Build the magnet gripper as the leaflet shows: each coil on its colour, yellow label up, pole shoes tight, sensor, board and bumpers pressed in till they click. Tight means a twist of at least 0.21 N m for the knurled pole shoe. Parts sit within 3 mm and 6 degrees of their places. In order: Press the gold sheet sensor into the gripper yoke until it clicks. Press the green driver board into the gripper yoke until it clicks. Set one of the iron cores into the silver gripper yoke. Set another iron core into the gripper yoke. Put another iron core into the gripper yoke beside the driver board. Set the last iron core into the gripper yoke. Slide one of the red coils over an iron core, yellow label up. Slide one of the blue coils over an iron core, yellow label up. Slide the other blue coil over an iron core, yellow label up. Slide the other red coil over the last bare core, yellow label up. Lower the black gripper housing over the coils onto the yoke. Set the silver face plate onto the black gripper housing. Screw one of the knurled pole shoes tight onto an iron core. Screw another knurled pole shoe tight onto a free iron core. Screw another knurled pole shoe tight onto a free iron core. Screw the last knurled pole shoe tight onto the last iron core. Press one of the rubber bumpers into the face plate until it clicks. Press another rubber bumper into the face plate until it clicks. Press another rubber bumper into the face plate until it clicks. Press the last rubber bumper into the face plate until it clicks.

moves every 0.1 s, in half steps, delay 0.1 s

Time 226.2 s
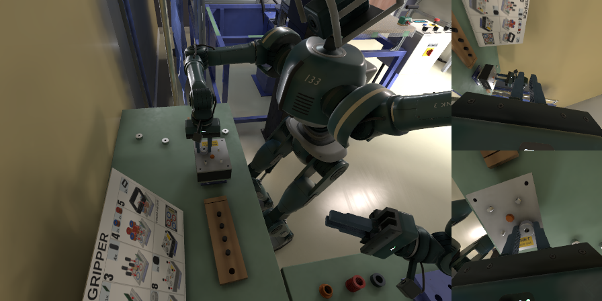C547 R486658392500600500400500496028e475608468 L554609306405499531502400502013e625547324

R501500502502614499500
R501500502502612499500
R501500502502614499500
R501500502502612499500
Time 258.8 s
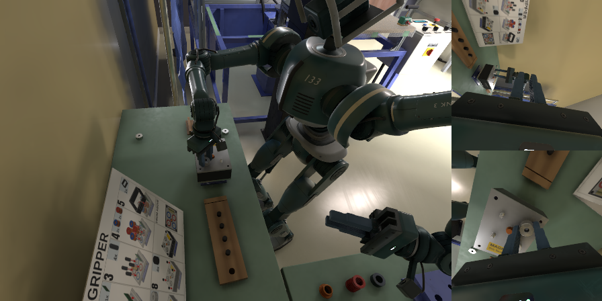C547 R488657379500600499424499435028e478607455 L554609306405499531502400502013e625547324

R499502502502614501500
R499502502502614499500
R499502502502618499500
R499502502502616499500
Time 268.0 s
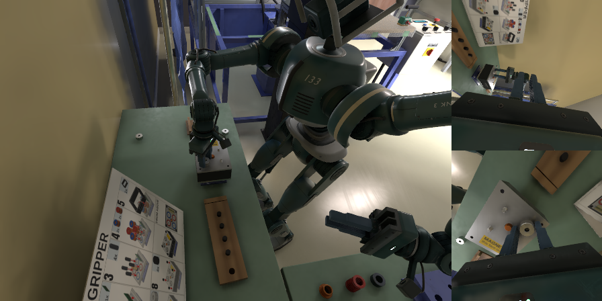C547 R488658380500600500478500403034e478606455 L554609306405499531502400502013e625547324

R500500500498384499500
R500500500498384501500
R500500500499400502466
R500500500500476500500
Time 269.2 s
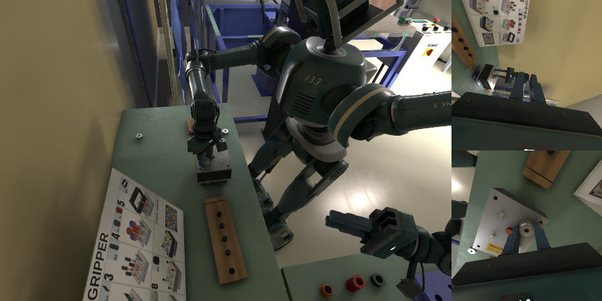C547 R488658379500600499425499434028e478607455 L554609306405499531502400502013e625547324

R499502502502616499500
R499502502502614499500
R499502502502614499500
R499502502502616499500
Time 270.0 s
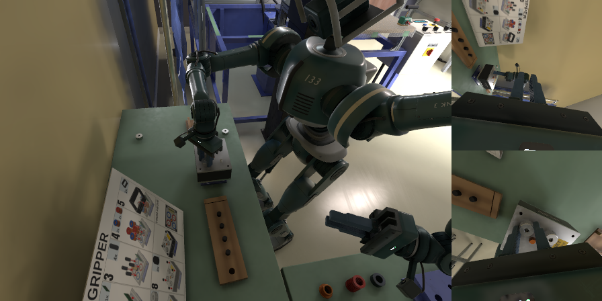C547 R488658379499600500432500573028e478608455 L554609306405499531502400502013e625547324

R499502502502610501500
R499502502502572501500
hold
hold
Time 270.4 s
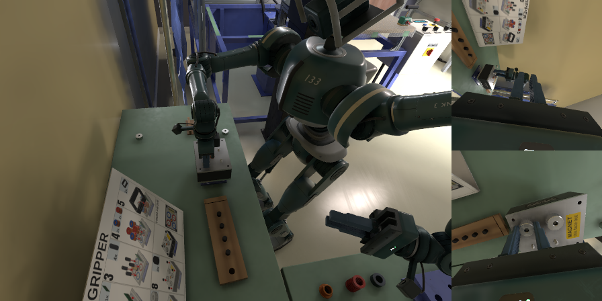C547 R488658379500600500487500599028e478609454 L554609306405499531502400502013e625547324

R498500501500502500500
R498500501500510500500
R498500501500548500500
R498500501502588501500e502516499
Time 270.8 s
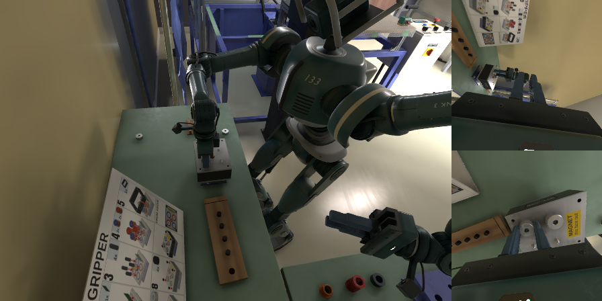C547 R488658379500600500493500600029e478609455 L554609306405499531502400502013e625547324

R499500502502610499500
R499500502502618499500
R499500502502616501500
R502500501502608501500
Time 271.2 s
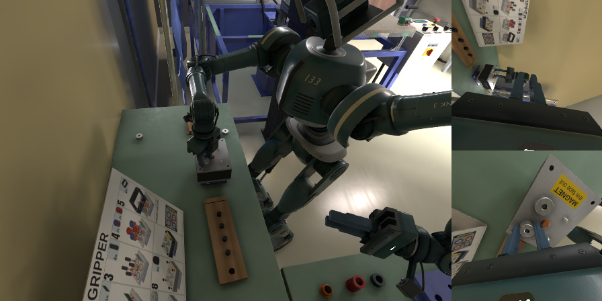C547 R488658380500600500572500569029e479612454 L554609306405499531502400502013e625547324

R502500501501570498500
R500500500501530498500
hold
hold
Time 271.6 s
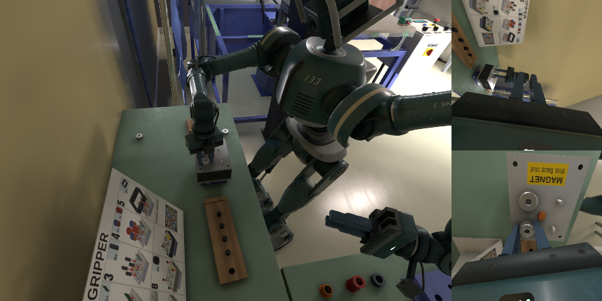C547 R488658380500600500590500544028e479613455 L554609306405499531502400502013e625547324

R500500500500500500510
R500500500500500500506
hold
hold
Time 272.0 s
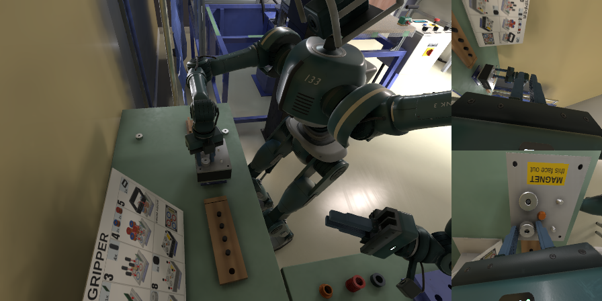C547 R488658380500600500590500544034e479613455 L554609306405499531502400502013e625547324

R500498500
R500484500500496500500
R493468504500486500512
R472464519500466500500
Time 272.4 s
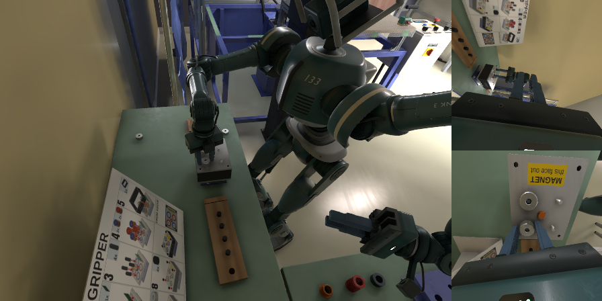C547 R488656380500600500589500546034e479612454 L554609306405499531502400502013e625547324

R449470537500450500500
R436482548500440500500
R432492549500438500500
R431498551500436500500
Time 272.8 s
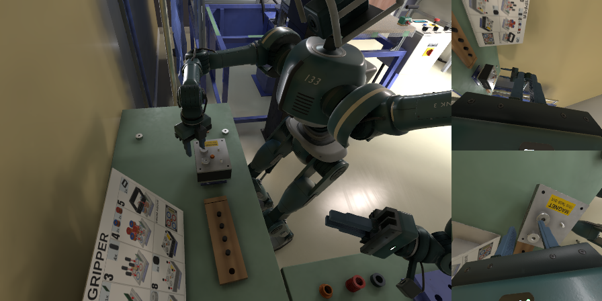C547 R477651387500600501567500575046e477608461 L554609306405499531502400502013e625547324

R432500549500438500500
R431504551498436501500
R431506551498438501500
R431508551499438502500
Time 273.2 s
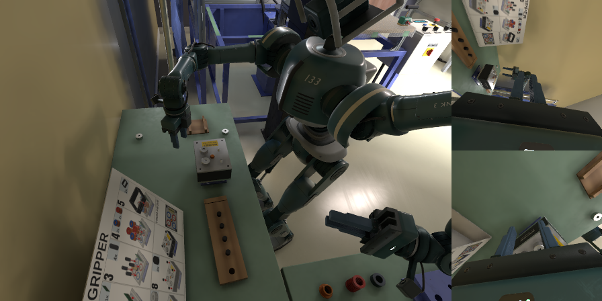C547 R463651398500600500527500596046e475607470 L554609306405499531502400502013e625547324

R432508549499438502500
R432512549499436502500
R433514549500436500500
R433518549500438500500
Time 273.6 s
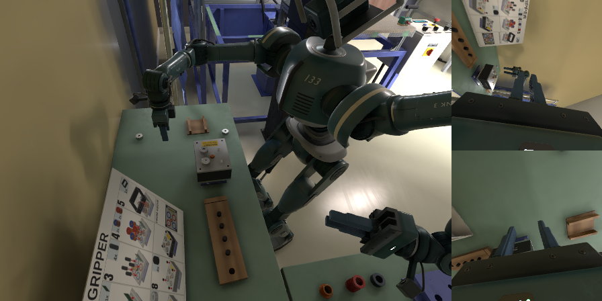C547 R449653408500600500483500599046e475607478 L554609306405499531502400502013e625547324

R432518549499436502500
R432518549499436502500
R433518549499438502500
R433518549499438502500
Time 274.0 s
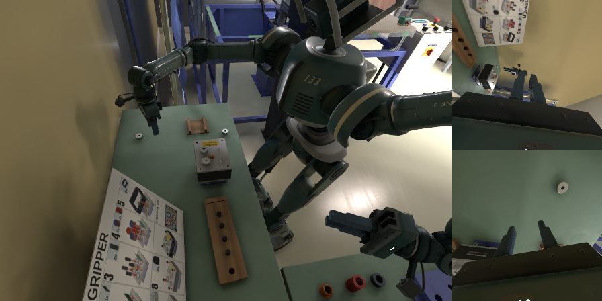C547 R434657418500600500442500581046e475607482 L554609306405499531502400502013e625547324

R432518549499436502500
R432518547499436502500
R434522547499438502500
R439534545499444502500
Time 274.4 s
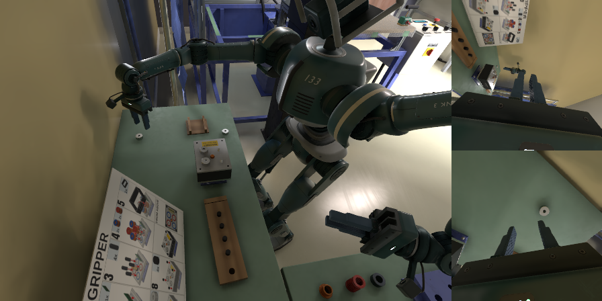C547 R419661429500600500410500543046e475608480 L554609306405499531502400502013e625547324

R449544537499456502500
R469548522499474502500
R487544509
R498528499
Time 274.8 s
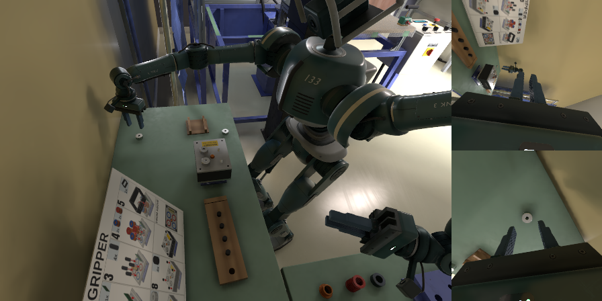C547 R412671434500600499403500523046e475611475 L554609306405499531502400502013e625547324

hold
hold
hold
hold
R501512502502500501494
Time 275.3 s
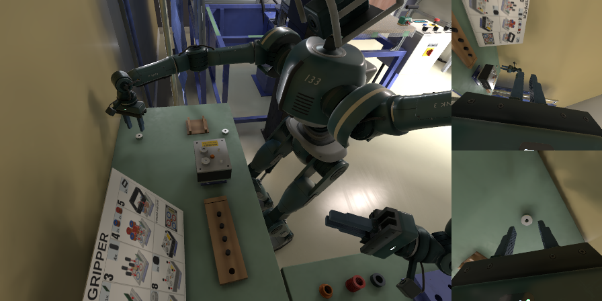C547 R411672434500600499403500523046e475611475 L554609306405499531502400502013e625547324

R501526502
R501542502
R499550502
R500546500
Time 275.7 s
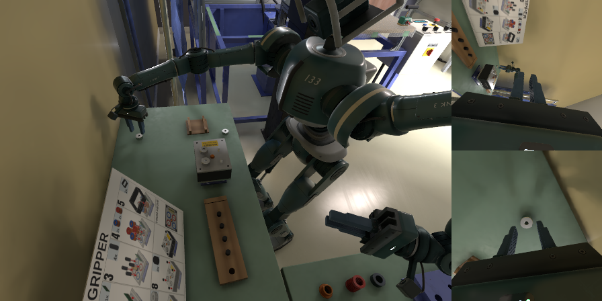C547 R412679435500600500403500523040e476615474 L554609306405499531502400502013e625547324

R500536500
R500518500500498500500
hold
hold
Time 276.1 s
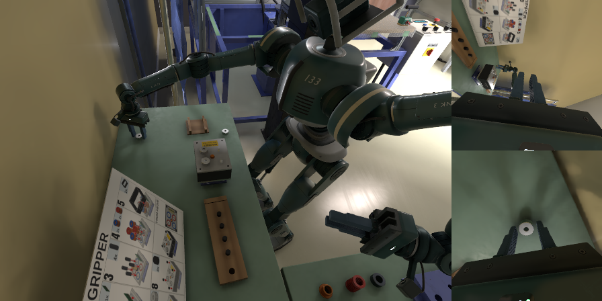C547 R412684435500600500403500522040e476617472 L554609306405499531502400502013e625547324

R500498500500500500460
hold
R500500500
hold
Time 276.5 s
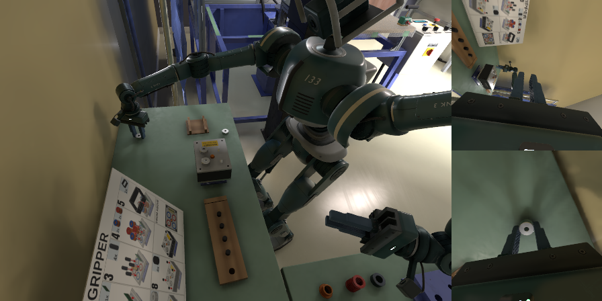C547 R412684435500600500403500522029e476617472 L554609306405499531502400502013e625547324

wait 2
R501484498500498500500
R503464497500492500500
R518442489500474500500
R537432480500454500500
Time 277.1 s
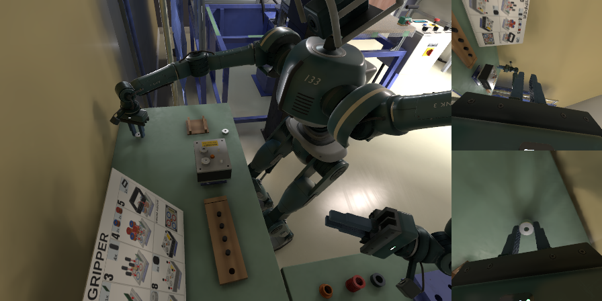C547 R412681434500600500402500520028e476615474 L554609306405499531502400502013e625547324

R556434466500442500500
R571446458501440498500
R579456452501440498500
R581458453501440498500
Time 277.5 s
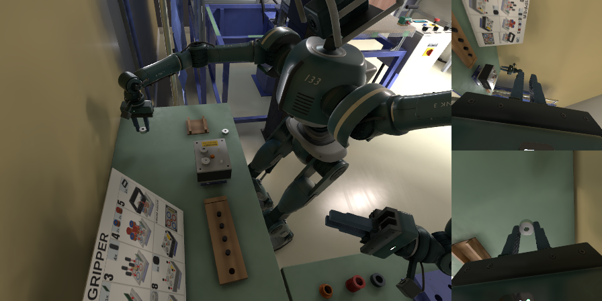C547 R422668428499600500401499483028e475611483 L554609306405499531502400502013e625547324

R581458451499438498500
R579458452499438498500
R579458452500440500500
R579458450500440500500
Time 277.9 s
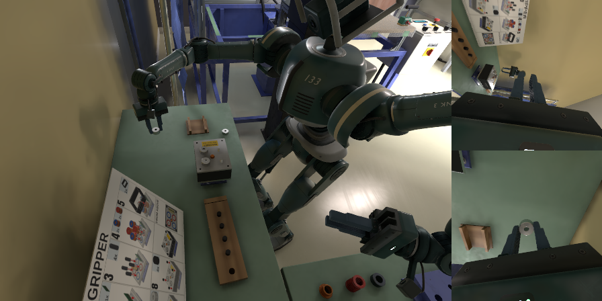C547 R441658418499600500421500439028e475607485 L554609306405499531502400502013e625547324

R581460451501440498500
R581460451501438498500
R581464451500440500500
R581470451500440500500
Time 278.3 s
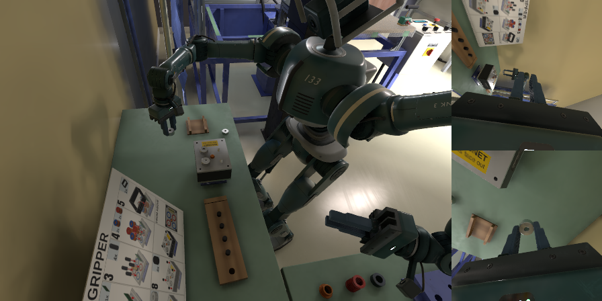C547 R457650408499600500455500411028e475604480 L554609306405499531502400502013e625547324

R584476449500440500500
R584484448499440498500
R586492448499440498500
R584496448500440500500
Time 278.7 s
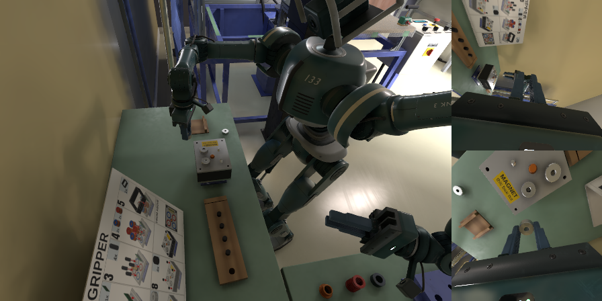C547 R473646398499600500491500400028e475602474 L554609306405499531502400502013e625547324

R586498448500440500500
R586502448500442500500
R581510451500448500500
R573518457498456499500
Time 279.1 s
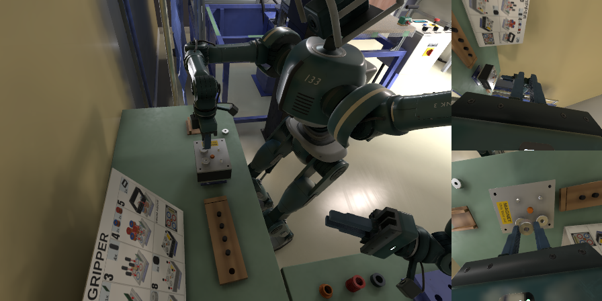C547 R490646388499600500534500406028e476602462 L554609306405499531502400502013e625547324

R545528474499474498500
R520534489
R503524497500500500500
hold
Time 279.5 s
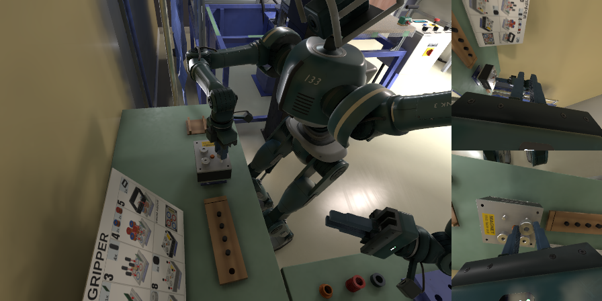C547 R501651382500600500553500415028e478605454 L554609306405499531502400502013e625547324

hold
hold
hold
R500502500
R500504500
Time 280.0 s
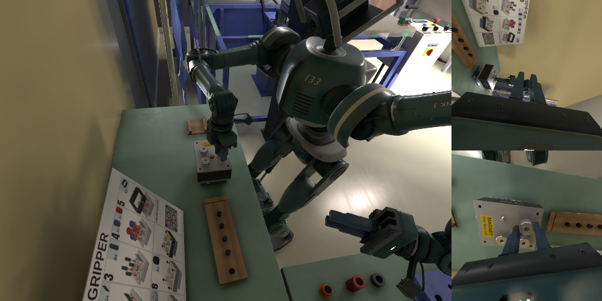C547 R501652382500600500553500415028e478605454 L554609306405499531502400502013e625547324

R502508501
R500510500
R500510500
R500508500
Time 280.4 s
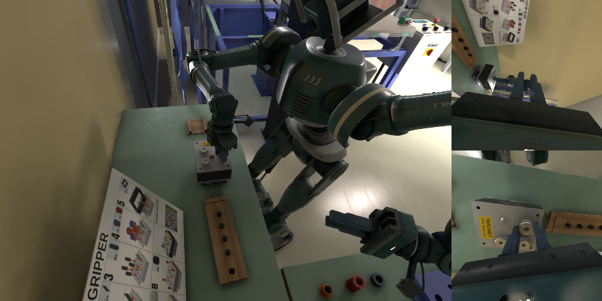C547 R501654382500600500552500415028e478606454 L554609306405499531502400502013e625547324

R500508500500498500500
R500510500
R500510500
R500508500
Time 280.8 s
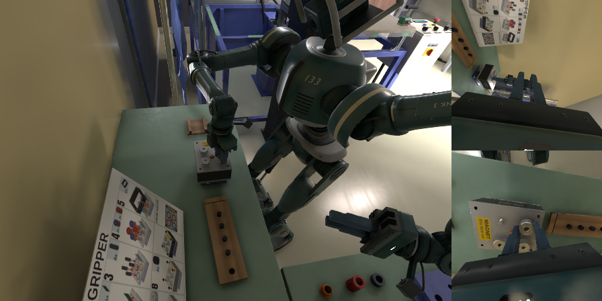C547 R501656381500600500553500415028e478607454 L554609306405499531502400502013e625547324

R500506500
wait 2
R502508501
R502512501
R502514501
R500500500
hold
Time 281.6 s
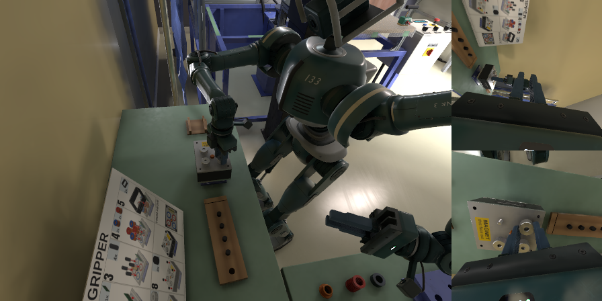C547 R501656381499600499553500415028e478607454 L554609306405499531502400502013e625547324

hold
hold
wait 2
R500500500500508500500
R502500501501544498500
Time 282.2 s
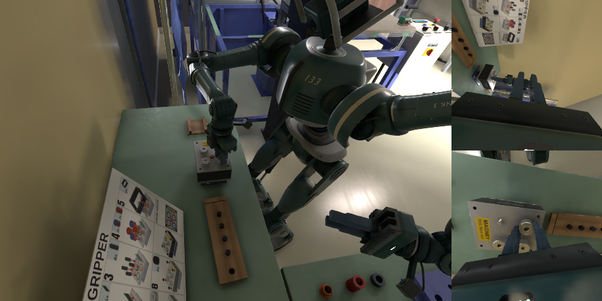C547 R501656381500600500553500415028e478607454 L554609306405499531502400502013e625547324

R502500501501582498500
R502500501501604498500
R502500501502608501500
R500500500502608501500
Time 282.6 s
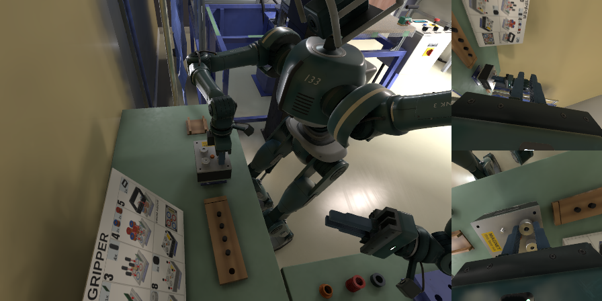C547 R501656382500600499507499400028e478608454 L554609306405499531502400502013e625547324

R501500498502608501500
R501500498501608498500
R501500498501608498500
R501500498500608500500
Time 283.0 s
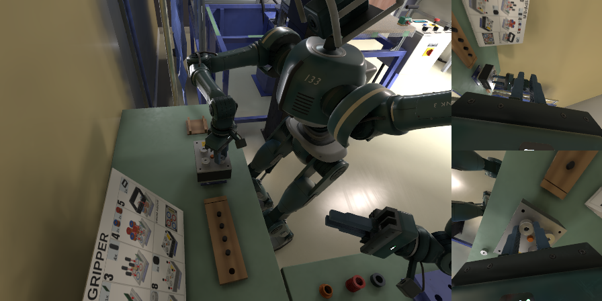C547 R501656382499600500435500424028e478609454 L554609306405499531502400502013e625547324

R499500498502608501500e503516497
R499500498502610501500
R499500498500608500500
R499500498500610500500
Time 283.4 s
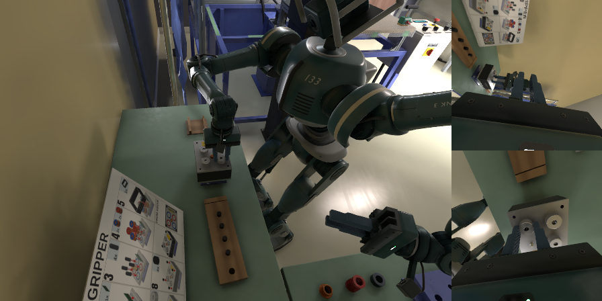C547 R501656382500600501400500490028e479611454 L554609306405499531502400502013e625547324

R497500497500608500500
R497500497500608500500
R497500497502610501500
R497500497502610501500e500496500
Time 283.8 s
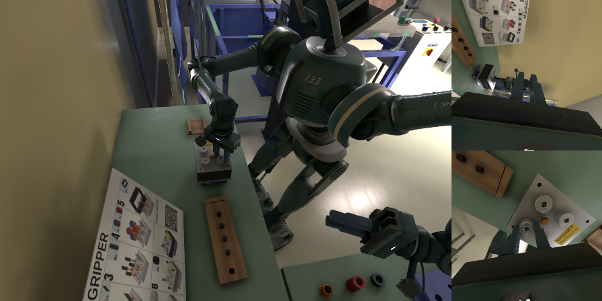C547 R502656382500600500422500563028e479613454 L554609306405499531502400502013e625547324

R496500499501610502500e498486501
R496500499501610502500
R494500498502608501500
R496500499502608501500
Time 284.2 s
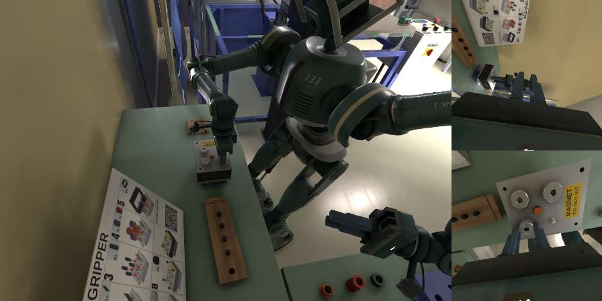C547 R502656382500600500489500599028e479612454 L554609306405499531502400502013e625547324

R496502501502608501500
R496502501504608501500
R496502501504602501500
R496502501502566501500
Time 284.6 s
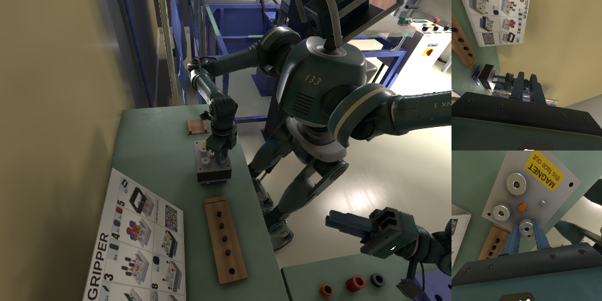C547 R502656381500600500562500579028e479614453 L554609306405499531502400502013e625546324

hold
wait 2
R500500500500500500500
hold
hold
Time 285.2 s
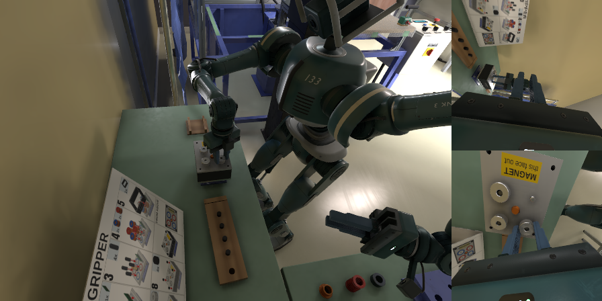C547 R502656381500600500582500558028e480615453 L554609306405499531502400502013e625546324

hold
R498500501500454500510
R497502503500408500506
R497502503500388500500
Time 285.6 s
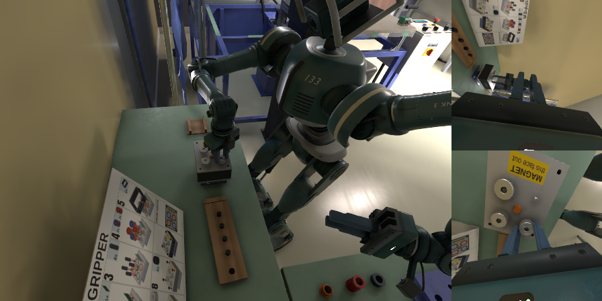C547 R501656382500600500560500580034e479614453 L554609306405499531502400502013e625546324

R498500499500388500500
R498498499498384499500
R500500500498384499500
R500500500498384499500
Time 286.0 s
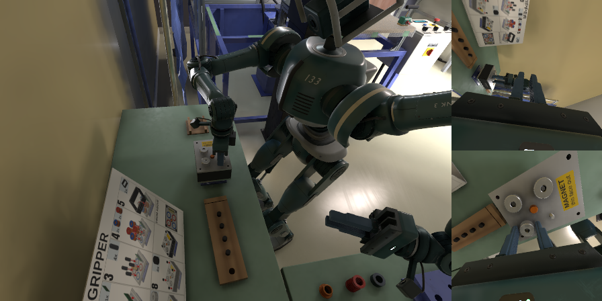C547 R501656382500600500493500600034e479612453 L554609306405499531502400502013e625546324

R500500500498384501500
R500500500498386501500
R500500500500386500500
R500500500500386500500
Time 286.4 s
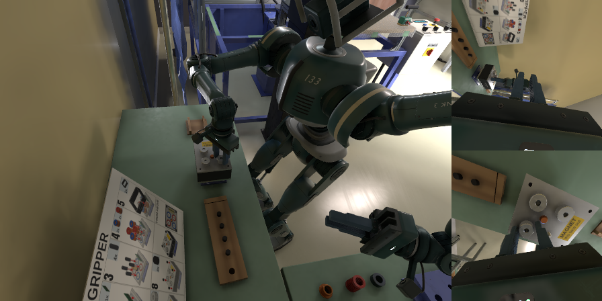C547 R501657382500600500416499554034e479610454 L554609306405499531502400502013e625546324

R500500500498386499500
R500500500498386499500
R500500500498386499500
R501500498498386499500
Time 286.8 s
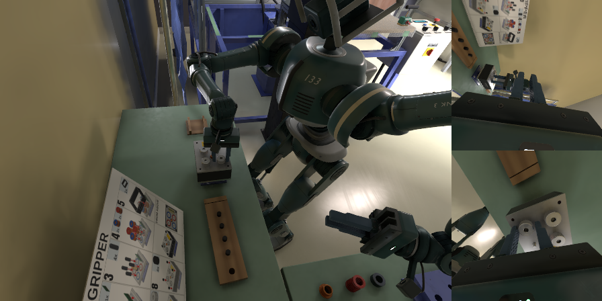C547 R501657382500600500403500475034e478608454 L554609306405499531502400502013e625546324

R500500500498386499500
R500500500498384501500
R500500500498384501500
R500500500500384500500
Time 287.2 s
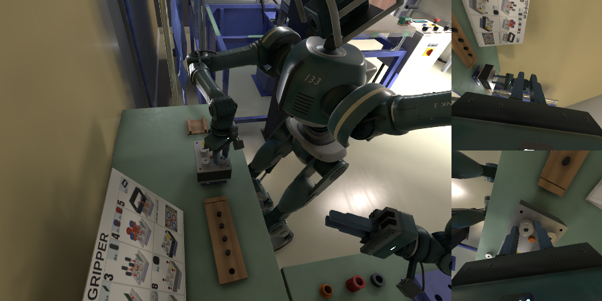C547 R501657382500600499444499417034e478608454 L554609306405499531502400502013e625546324

R500500500500386500500
R500500500498386499500
R500498500498386499500
R500498500500386500500
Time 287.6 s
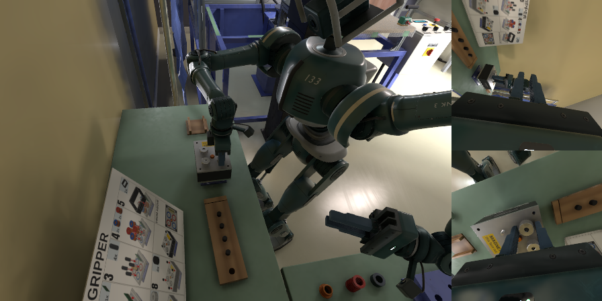C547 R501657382500600499522499402034e478607454 L554609306405499531502400502013e625546324

R501500498499386502500
R500500500498384501500
R500500500498384499500
R500500500500386500500
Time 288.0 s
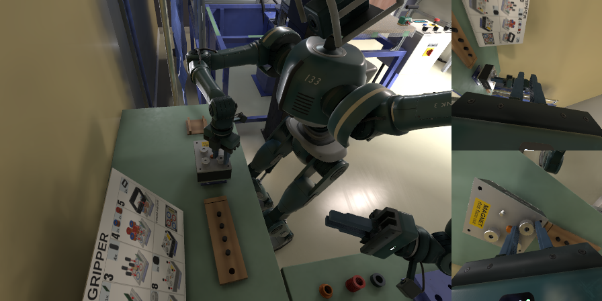C547 R501656382500600499591500459034e478605454 L554609306405499531502400502013e625546324

R500502500500400500466
R500500500500478500500
R500500500500560500500
R498500501502606501500
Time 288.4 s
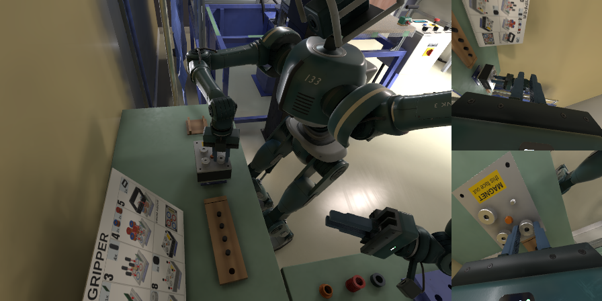C547 R501657381500600500599500488028e478605454 L554609306405499531502400502013e625546324

R499500502502616501500
R499500502502616501500
R500500500500614500500
R500500500502616501500
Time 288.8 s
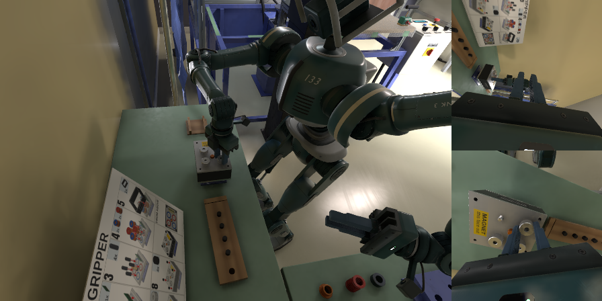C547 R501657381500600499559499419028e478606454 L554609306405499531502400502013e625546324

R500500500502614499500
R500500500502616499500
R500500500502614501500
R500500500502616501500
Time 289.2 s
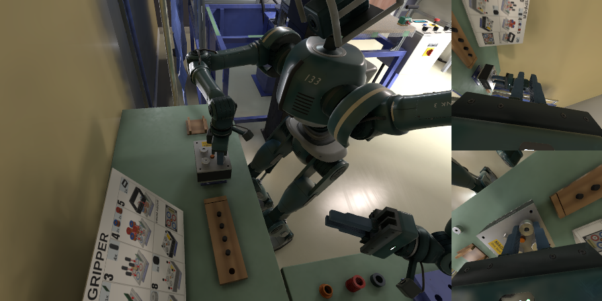C547 R501657382500600500481500402028e478606454 L554609306405499531502400502013e625546324

R500500500502616501500
R501500498502614501500
R499500498502614501500
R499500498500614500500
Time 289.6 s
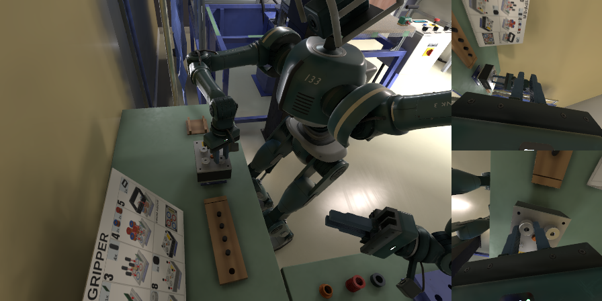C547 R501657382499600500410499456028e478607454 L554609306405499531502400502013e625546324

R499500498500616500500
R499500498500616500500e502516499
R499500498500614500500
R499500498500616500500
